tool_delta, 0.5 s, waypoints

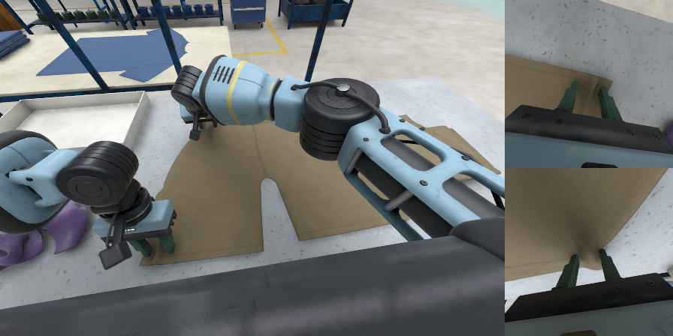R -155 394 463, -8 88 46, -99 -1 -16, 38. L -201 395 66, 4 95 -31, -99 0 -13, 38. Base. Head -8 55. Camera 411, 0 82 57, 100 0 0

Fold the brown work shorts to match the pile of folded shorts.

R502492505500501501489 L499493502500500501489 B500500500
